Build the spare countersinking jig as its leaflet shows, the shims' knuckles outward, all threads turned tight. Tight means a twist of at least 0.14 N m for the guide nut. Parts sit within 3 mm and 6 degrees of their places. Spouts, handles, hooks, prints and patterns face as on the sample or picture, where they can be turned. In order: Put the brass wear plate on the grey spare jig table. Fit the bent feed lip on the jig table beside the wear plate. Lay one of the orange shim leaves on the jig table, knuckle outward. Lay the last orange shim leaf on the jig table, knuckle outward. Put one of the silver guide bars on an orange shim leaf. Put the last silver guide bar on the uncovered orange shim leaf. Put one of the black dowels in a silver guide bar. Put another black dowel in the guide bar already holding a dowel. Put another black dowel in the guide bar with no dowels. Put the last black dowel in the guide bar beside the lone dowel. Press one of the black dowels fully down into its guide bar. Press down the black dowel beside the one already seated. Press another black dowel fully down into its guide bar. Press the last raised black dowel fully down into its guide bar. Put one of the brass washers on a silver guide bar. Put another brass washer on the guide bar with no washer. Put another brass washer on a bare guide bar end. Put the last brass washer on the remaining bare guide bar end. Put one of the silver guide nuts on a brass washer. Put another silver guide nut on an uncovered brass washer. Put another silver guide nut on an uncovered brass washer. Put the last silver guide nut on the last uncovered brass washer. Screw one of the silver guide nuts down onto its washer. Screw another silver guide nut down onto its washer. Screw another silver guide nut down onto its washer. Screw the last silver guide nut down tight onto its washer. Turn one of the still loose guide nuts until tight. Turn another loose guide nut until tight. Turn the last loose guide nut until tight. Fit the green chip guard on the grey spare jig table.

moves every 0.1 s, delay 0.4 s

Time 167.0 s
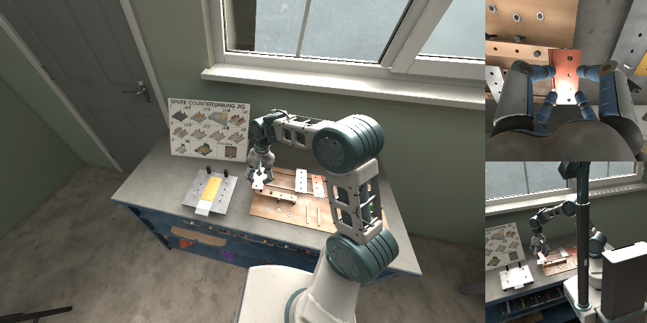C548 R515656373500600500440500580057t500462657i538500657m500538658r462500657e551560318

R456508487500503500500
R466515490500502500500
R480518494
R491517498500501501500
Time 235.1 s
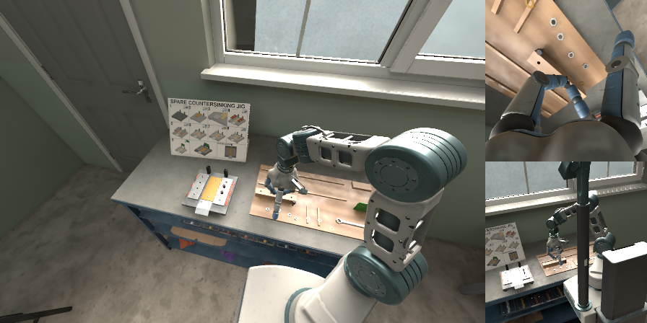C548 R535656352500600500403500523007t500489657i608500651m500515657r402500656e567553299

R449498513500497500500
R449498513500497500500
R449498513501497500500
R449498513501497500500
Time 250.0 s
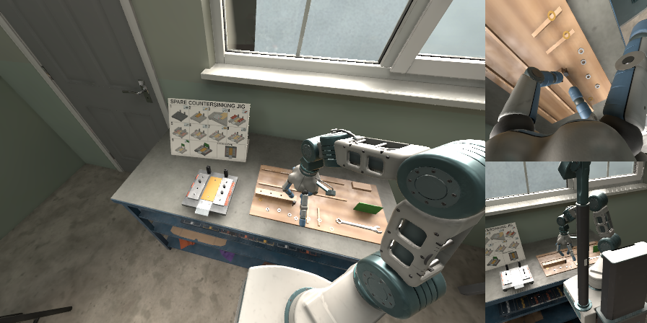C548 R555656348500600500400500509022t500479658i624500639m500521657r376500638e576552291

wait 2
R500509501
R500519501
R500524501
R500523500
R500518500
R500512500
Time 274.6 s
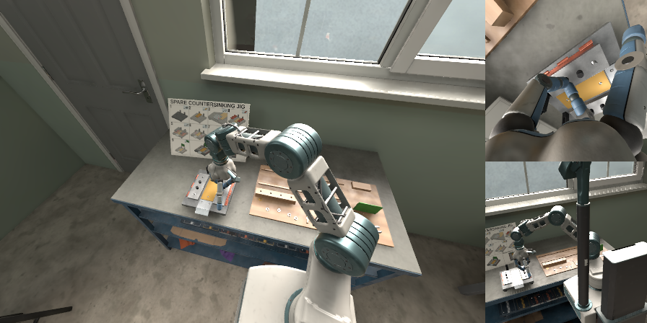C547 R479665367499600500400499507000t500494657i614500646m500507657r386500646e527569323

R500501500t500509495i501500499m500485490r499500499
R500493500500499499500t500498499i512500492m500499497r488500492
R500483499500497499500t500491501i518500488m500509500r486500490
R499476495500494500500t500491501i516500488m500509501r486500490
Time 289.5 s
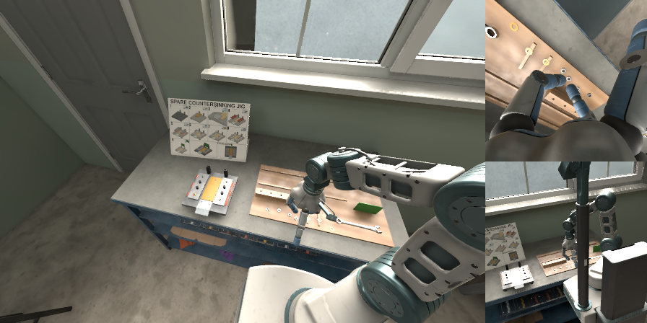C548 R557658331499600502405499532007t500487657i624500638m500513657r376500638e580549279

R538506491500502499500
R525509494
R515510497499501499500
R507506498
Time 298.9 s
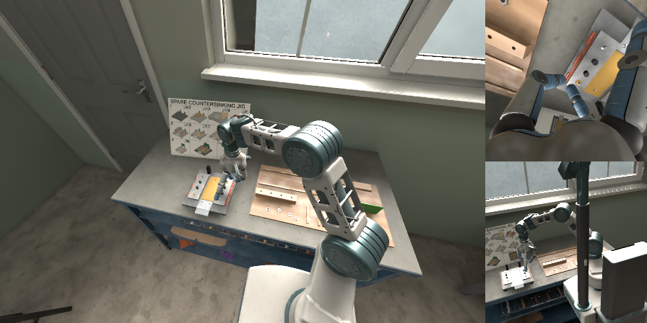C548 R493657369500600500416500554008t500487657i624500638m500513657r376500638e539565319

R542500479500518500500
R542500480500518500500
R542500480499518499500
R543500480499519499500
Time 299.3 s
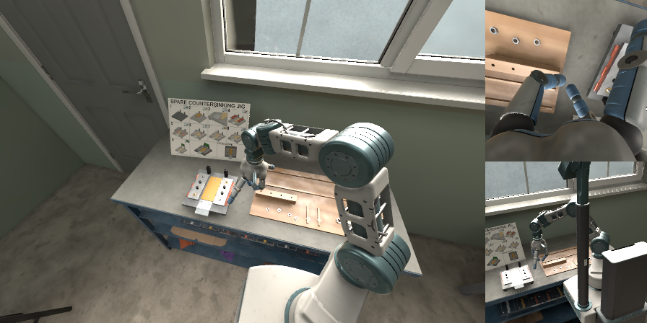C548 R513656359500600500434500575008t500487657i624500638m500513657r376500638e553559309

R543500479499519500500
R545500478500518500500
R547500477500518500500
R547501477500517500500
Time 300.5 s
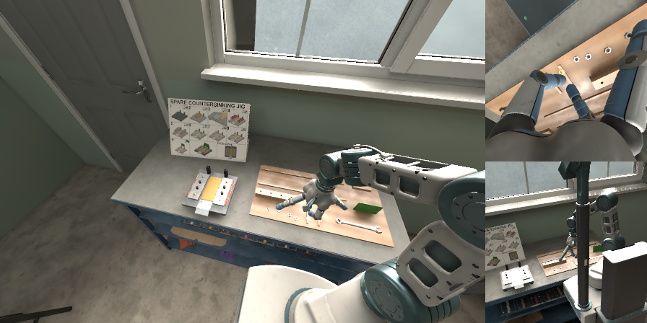C547 R566659333500600500501500600008t500487657i624500638m500513657r376500638e582549278

hold
hold
hold
R500507500
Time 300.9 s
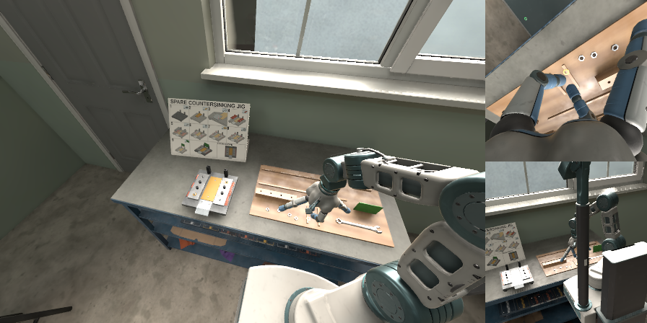C548 R568660332500600500503500600008t500487657i624500638m500513657r376500638e582550278

R500514500
R500519500
R500519500500501500500
R500518500e498507511
R500515500
R501511500
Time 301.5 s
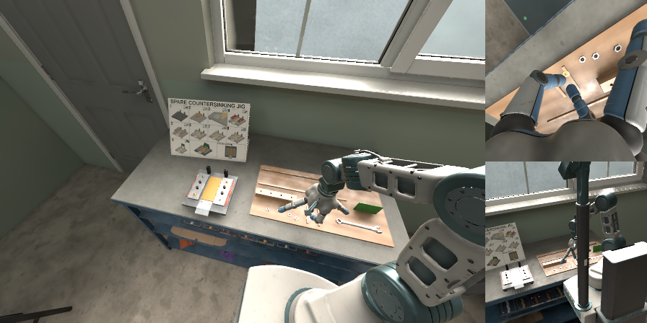C548 R568664332500600500503500600008t500487657i624500638m500513657r376500638e582550280

R500507500
R500504500
hold
hold
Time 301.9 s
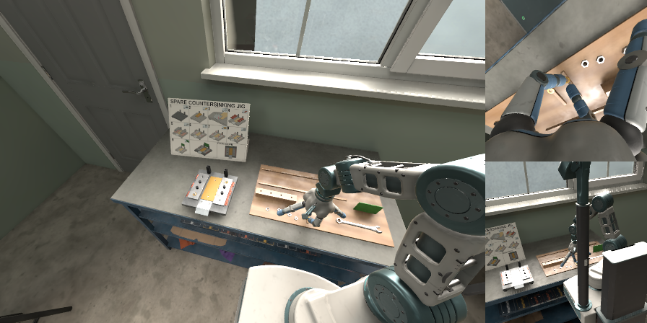C547 R568671333500600500504500600008t500487657i624500638m500513657r376500638e580552286

Rt500504500m500496500
hold
Rt500504500m500496500
Rt500504500m500496500
Rt500504500m500496500
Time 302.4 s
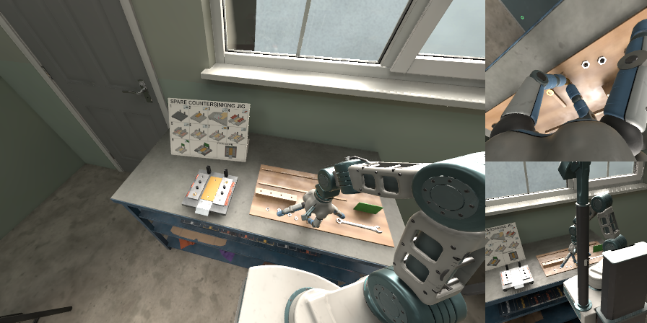C548 R568672333500600500504500600007t500487657i624500638m500513657r376500638e580553287

Rt500503499i499500501m500495498r501500501
Rt500506496i494500505m500489494r504500503
Rt500509494i493500506m500485491r507500506
Rt500509495i493500506
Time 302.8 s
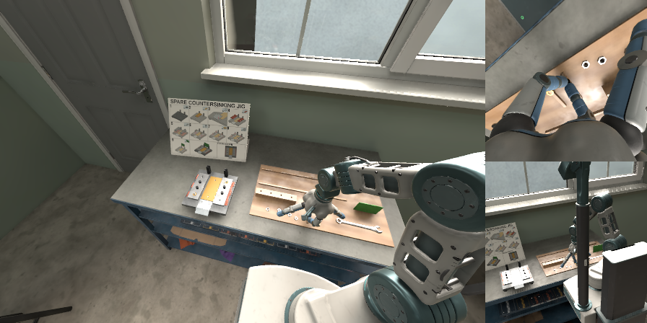C548 R568672333500600500504500600000t500491657i624500638m500509657r376500638e580553287

Ri493500505r507500505
Ri493500505r507500505
Ri493500505m500486492r507500505
Ri493500505r507500505
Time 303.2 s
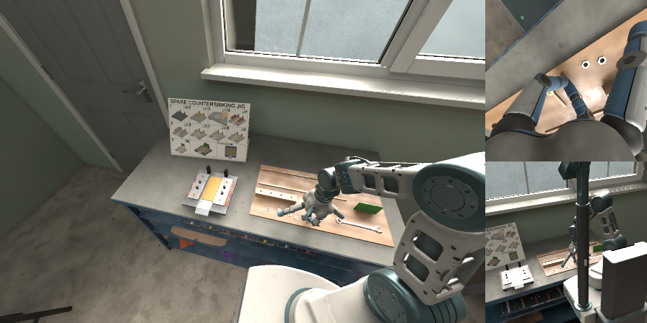C548 R568672333500600500504500600000t500492657i620500642m500508657r379500641e580553287

R499496499i493500505r507500505
R497489500i493500504r507500504
R487484502i494500503r507500504
R473486505r507500504
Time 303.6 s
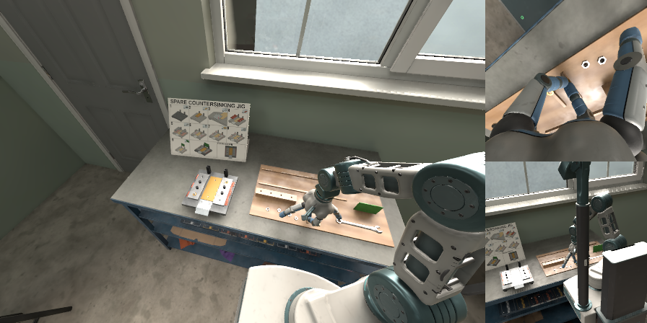C548 R568672333500600500504500600000t500492657i612500647m500508657r387500647e580553287

R459490509i495500502r507500504
R450493511i495500503
R445494511
R444495511500501500500
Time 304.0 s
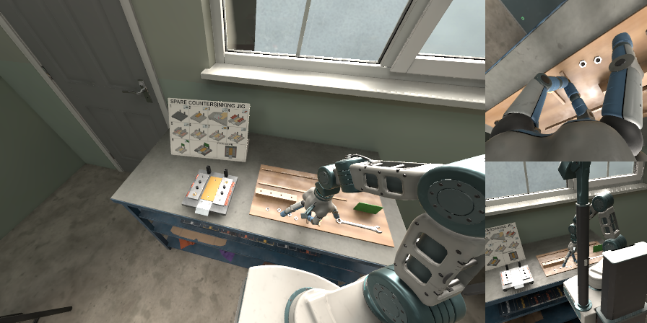C548 R566669333500600500504500600000t500492657i604500653m500508657r395500652e580552285

R444495512
R444495512
R444495511i501500499
R445495511500501500500e470510517
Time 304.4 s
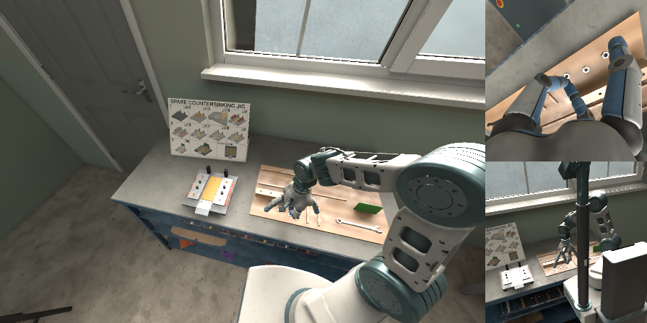C548 R546665337500600500504500600000t500492657i599500655m500508657r401500656e572552290

R445495511
R445495511i499500500
R444495512
R444495512501501501500
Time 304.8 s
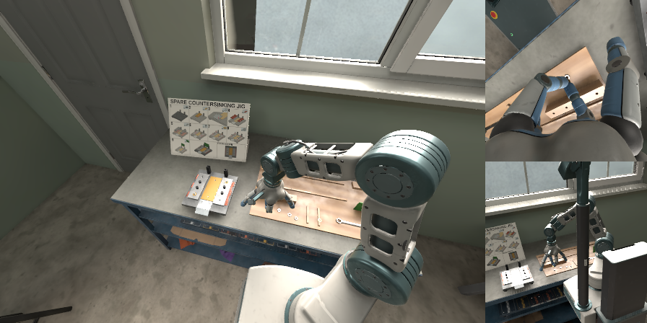C548 R522663342501600500505500600000t500492657i598500656m500508657r402500656e560554299

R448496510
R453499509
R464503507
R476507505
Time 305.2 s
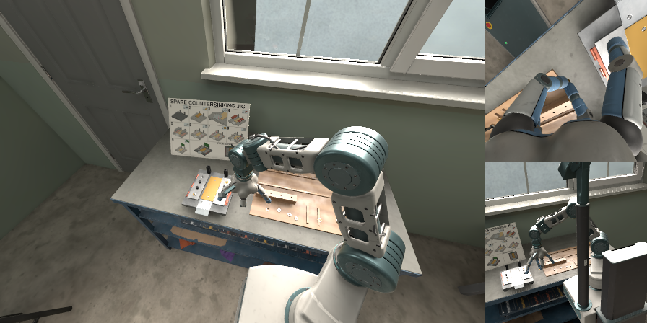C548 R498661346501600500506500600000t500492657i598500656m500508657r402500656e546559307

R488507503
R496504501
hold
hold
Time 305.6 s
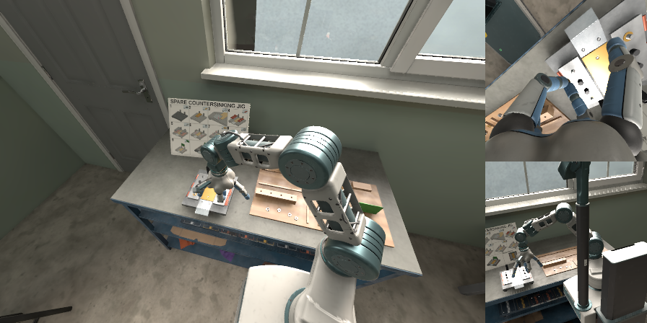C548 R479660350501600500507500600000t500492657i597500656m500508657r402500656e532564313

R500500500
hold
hold
hold
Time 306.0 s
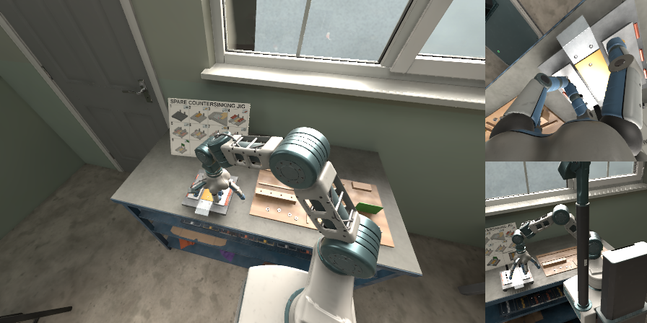C548 R475662351500600500507500600000t500492657i597500656m500508657r402500656e529566314

R500501500
R500503500
R500504500
R500505500
R500506500
R501505500
R500500500
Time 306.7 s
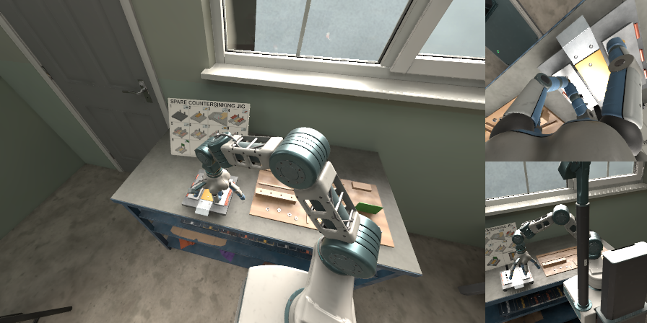C548 R475663351500600501507499600000t500492657i597500656m500508657r402500656e528566314

hold
hold
hold
hold
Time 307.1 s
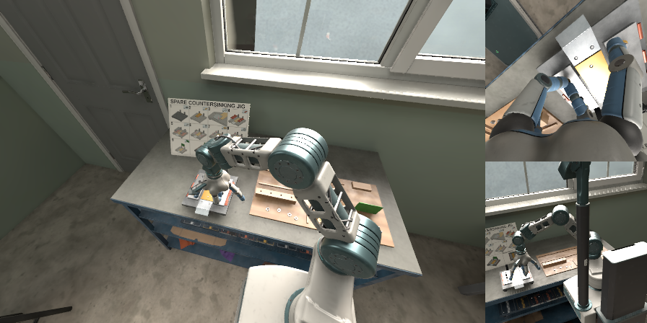C547 R475665351500600501507499600000t500493657i597500656m500507657r402500656e528566315

hold
R501499500
R501496500
R501492500
R500494500
hold
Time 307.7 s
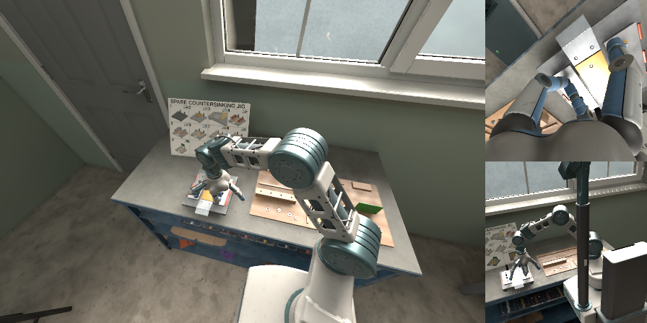C548 R475664351500600501507499600000t500493657i597500656m500507657r402500656e528566314

hold
hold
hold
hold
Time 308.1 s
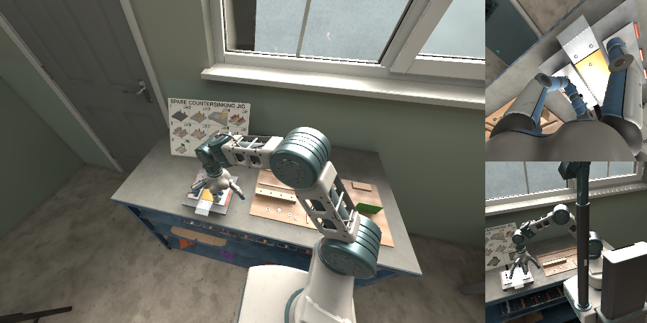C548 R475662351500600501507499600000t500493657i597500656m500507657r402500656e529565314

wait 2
R500502500
R500505500
R500506499
R500506499
R500504500
R500500500
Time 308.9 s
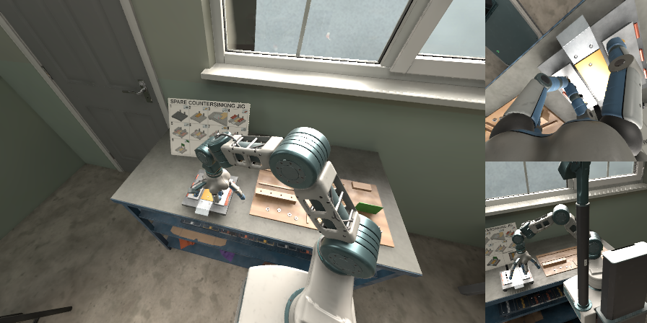C548 R475663351500600501507499600000t500493657i597500656m500507657r402500656e528566314

hold
hold
hold
hold
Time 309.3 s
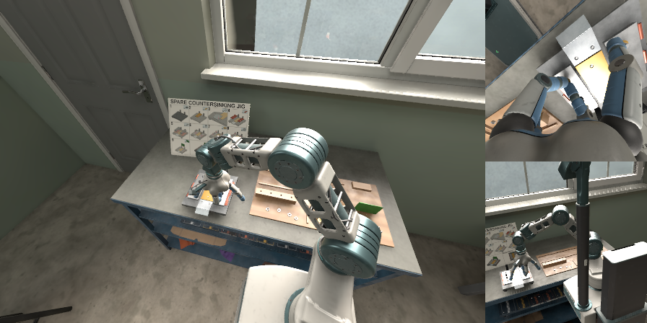C547 R475665351500600501507499600000t500493657i597500656m500507657r402500656e528566315

hold
R500496500
R500492500
R500493500
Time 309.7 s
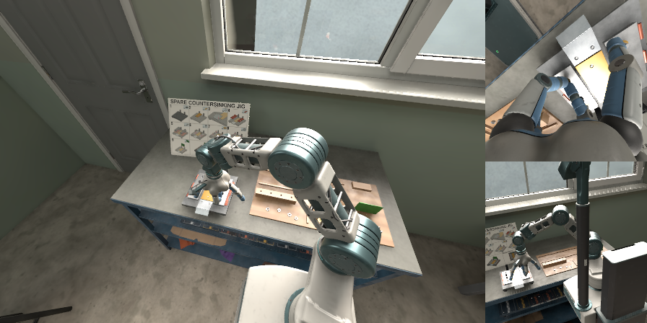C548 R475665351500600501507499600000t500493657i597500656m500507657r402500656e528566314

hold
hold
hold
hold
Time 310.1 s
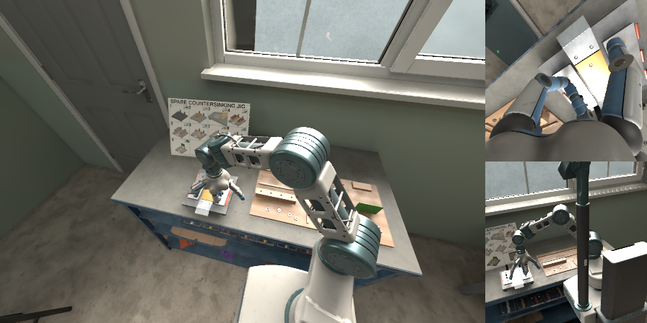C548 R475662351500600501507499600000t500493657i597500656m500507657r402500656e528565314

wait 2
R501501500
R501503500
R500504500
R500505500
R500506500
R500505500
hold
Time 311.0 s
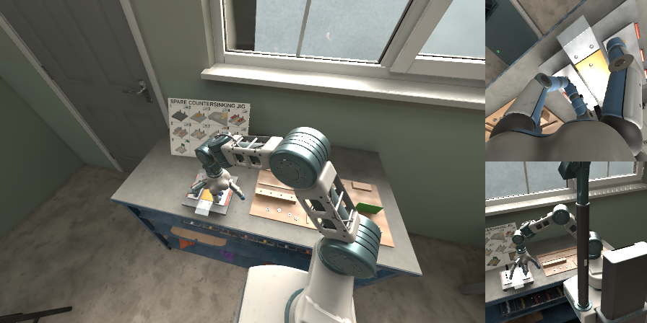C548 R475663351500600501507499600000t500493657i597500656m500507657r402500656e528566314

hold
hold
Rt500506497i506500497m500490494r494500497
Rt500499499i518500490m500499498r483500490
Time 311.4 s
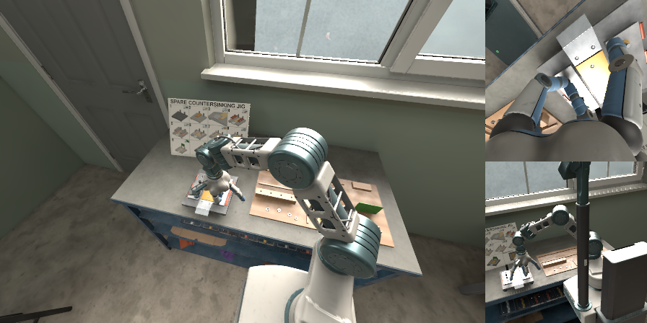C548 R475665351500600500507500600000t500493657i597500656m500507657r402500656e528566314

Rt500495500i519500488m500505500r481500488
Rt500494501i518500488m500506501r485500489
Ri513500490r491500493
Ri509500493r494500494
Rr494500495
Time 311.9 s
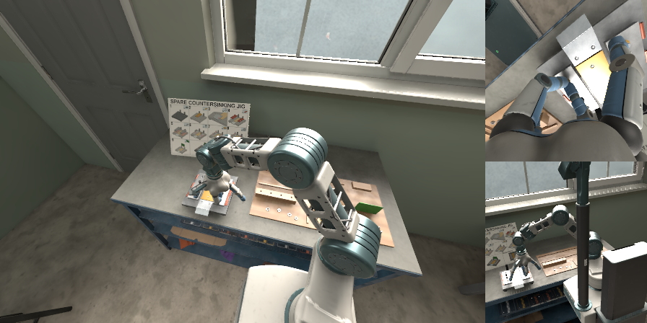C548 R475665351500600501507499600000t500492657i603500653m500507657r397500653e528566315

Rm500501500r495500495
hold
hold
R502491500
